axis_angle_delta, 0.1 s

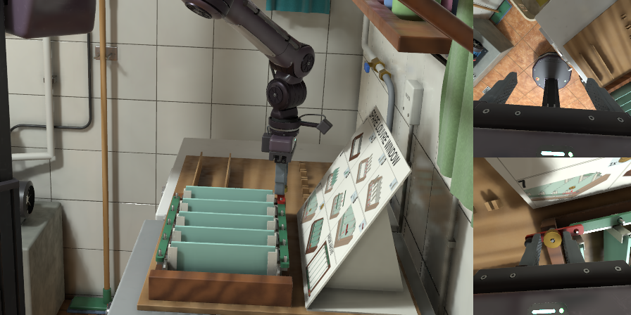R 345 -500 94, 0 0 -100, -80 -61 0, 34. L 482 36 479, 0 0 -100, 0 -100 0, 110. Base. Camera -783 -1547 669, 65 69 -32, 73 -68 4

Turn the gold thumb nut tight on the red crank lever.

right position: 0.1 0.0 0.0; rotation: 0.00 0.00 1.00 25.6
left position: 0.0 0.0 0.0; rotation: 0.05 1.00 0.08 0.1
base: 0.0 0.0 0.0
